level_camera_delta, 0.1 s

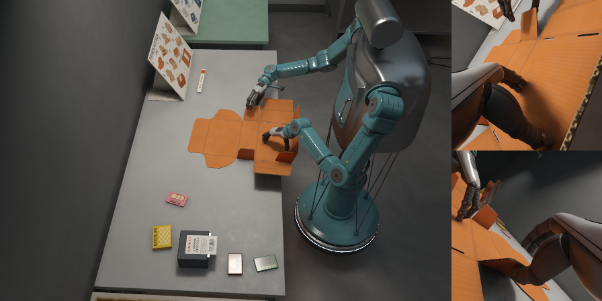R 102 1426 1504, -39 70 -60, -38 -72 -59, 41, tips 15 18 124, 21 74 125, 4 74 125. L 209 1469 1296, -2 100 -3, 82 0 -58, 94, tips 17 6 123, 21 -105 124, 4 -99 124. Base. Camera 1485, -1 76 65, 100 2 0

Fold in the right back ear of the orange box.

R495482467502491498499t500502500i500500500 L505518494498500494502t500504500i500500500m501492502 B500500500
